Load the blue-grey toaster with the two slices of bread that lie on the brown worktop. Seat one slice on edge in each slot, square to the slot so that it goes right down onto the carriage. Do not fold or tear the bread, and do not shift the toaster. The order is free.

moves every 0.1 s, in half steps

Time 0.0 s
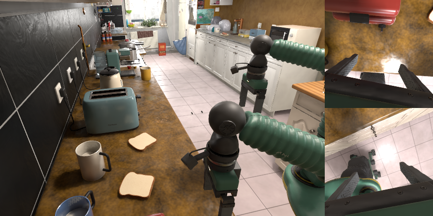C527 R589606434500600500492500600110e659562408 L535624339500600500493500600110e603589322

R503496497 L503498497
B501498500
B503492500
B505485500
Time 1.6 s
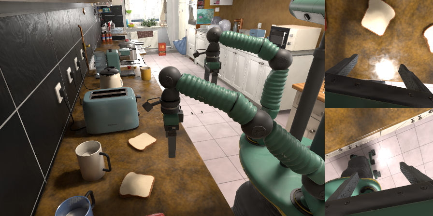C527 R562606499500600500492500600110e632562473 L508624403500600500493500600110e576590387

B521436500
B521439500
B520442500
B518445500
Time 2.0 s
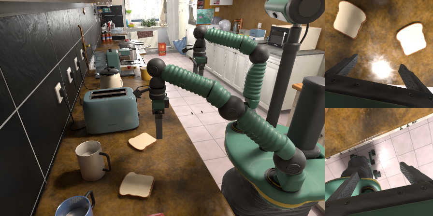C527 R549607530500600500492500600110e621562501 L495624434500600500493500600110e565590414

B516449500
B515455500
B513461500
B511467500
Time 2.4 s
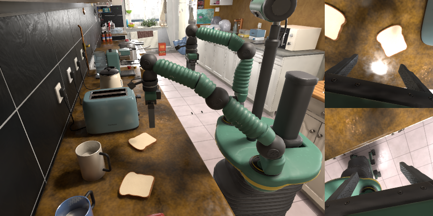C527 R542607549500600499492501600110e613562521 L487624453500600500493500600110e557590434

B508474500
B506482500
B504489500
hold
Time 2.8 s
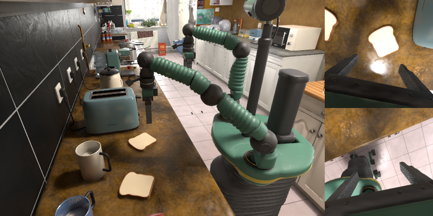C527 R539607556500600500492500600110e609562529 L484624460500600500493500600110e553589442

hold
hold
hold
hold
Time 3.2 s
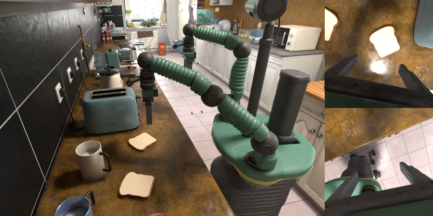C527 R539606554500600500492500600110e609562529 L485624459500600500493500600110e553589443

hold
R501496501 L503496500
R503488497e497492500 L503490497e497494500
R504480496e500482500 L503482497e500484500
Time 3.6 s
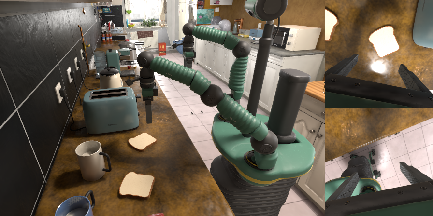C527 R539605555500600500492500600110e609562529 L484623459500600500493500600110e553589443

R503474497e500474500 L503472497e500476500
R504468499e497468500 L504466499e499470499
R504460499e497462500 L503460497e497464500
R503452497e497458500 L503454497e493466501
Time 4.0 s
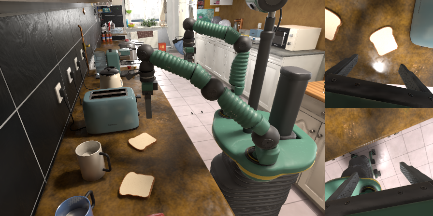C527 R539598555500600500492500600110e609555529 L485615459500600500493500600110e553583443

R503446497e494458500 L503446497e483478503
R503446497e493458501 L503446497e480484503
R501450499e496458501 L503452497e486478503
R501456499e497458500 L504458499e496466501
